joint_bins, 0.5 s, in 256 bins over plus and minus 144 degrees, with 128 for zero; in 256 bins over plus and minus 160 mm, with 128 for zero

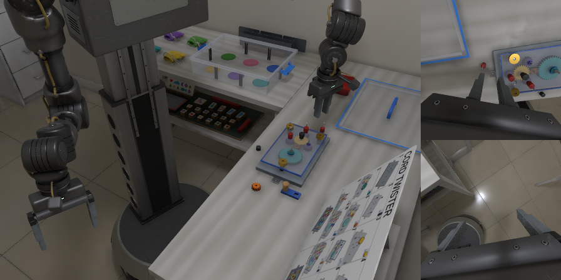R joints -12 -2 23 127 7 -99 -29, 333 -402 96, 23 -13 -97, -1 -99 13, 110. L joints 80 60 -121 108 -53 -16 -49, 389 427 95, 1 0 -100, -3 -100 0, 29. Torso joints 868. Base. Camera 954 -413 789, -63 44 -64, 60 80 -4

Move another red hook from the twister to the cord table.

128 128 128 128 128 128 128 255 127 122 125 130 131 124 97 66 127 128 128 128
